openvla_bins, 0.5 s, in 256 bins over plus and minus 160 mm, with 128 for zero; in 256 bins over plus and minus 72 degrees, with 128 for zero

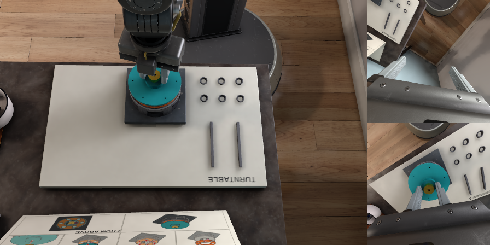R -60 -98 776, -3 37 93, 97 24 -6, 34. L 365 -109 553, -4 37 93, 92 -34 17, 110. Camera 1564, 3 -37 -93

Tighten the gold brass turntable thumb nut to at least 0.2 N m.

128 128 128 128 128 128 0 128 128 128 128 128 128 255
